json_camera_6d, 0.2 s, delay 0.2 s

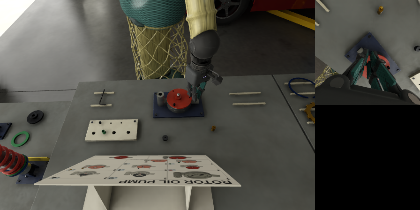R 150 -45 684, 5 58 81, -85 45 -27, 9. Base. Camera 632, -6 -59 -81
{"arm": {"position": [0.150, -0.045, 0.684], "rotation": [0.522, 0.678, -0.518, -0.852, 0.449, -0.270], "gripper": 0.009}, "base": [0.000, 0.000, 0.000]}

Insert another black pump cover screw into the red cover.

{"arm": {"position": [0.152, -0.043, 0.688], "rotation": [0.521, 0.676, -0.521, -0.852, 0.451, -0.268], "gripper": 0.000}, "base": [0.000, 0.000, 0.001]}
